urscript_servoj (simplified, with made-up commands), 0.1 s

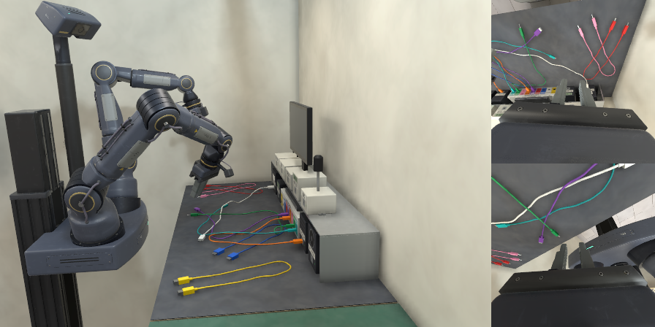R joints 0 44 37 96 -16 70 -101, 365 15 116, -40 26 -88, -56 -83 1, 23. L joints 52 -10 41 102 -6 65 -24, 398 310 274, 30 -7 -95, 20 98 0, 24. Torso joints 455. Base. Camera 447 -1372 521, 7 97 -22, 100 -8 -4
right: servoj([-0.0004, 0.7678, 0.6371, 1.6736, -0.2740, 1.2205, -1.7561])
right: rq_move(202)
left: servoj([0.9157, -0.1733, 0.7220, 1.7866, -0.1034, 1.1294, -0.4124])
left: rq_move(200)
set_torso([0.455])
set_base([0.000, 0.000, 0.0000])

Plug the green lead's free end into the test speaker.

right: servoj([-0.0939, 0.9199, 0.6473, 1.5619, -0.3424, 1.2989, -1.8615])
set_base([0.000, 0.000, -0.0001])
